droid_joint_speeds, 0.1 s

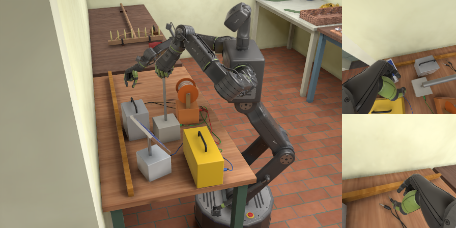R joints 90 39 -94 88 -125 61 -87, 637 -161 986, 16 33 -93, 90 -43 0, 14, tips 15 26 124, 15 67 126, 7 44 74, -10 40 66, -22 39 59. L joints 138 62 -96 110 105 -96 86, 402 245 1245, -5 -42 -91, -85 -45 26, 16, tips 15 -25 124, 15 -69 125, 7 -43 74, -10 -41 66, -21 -39 59. Torso joints 426. Base. Camera 331 1621 1891, 3 -85 -53, -100 -2 -3

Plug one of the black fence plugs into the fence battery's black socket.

[-0.37, -0.02, -0.10, -0.12, -0.31, -0.35, 0.14, 0.85, 0.000, 0.000, 0.000, 0.000, 0.000, 0.000, 0.000, 0.000, 0.000, 0.000, 0.000, 0.000, 0.000, 0.000, 0.000, 0.00, 0.00, 0.00, 0.00, 0.00, 0.00, 0.00, 0.83, 0.000, 0.000, 0.000, 0.000, 0.000, 0.000, 0.000, 0.000, 0.000, 0.000, 0.000, 0.000, 0.000, 0.000, 0.000, 0.000, 0.000, 0.000, 0.00]
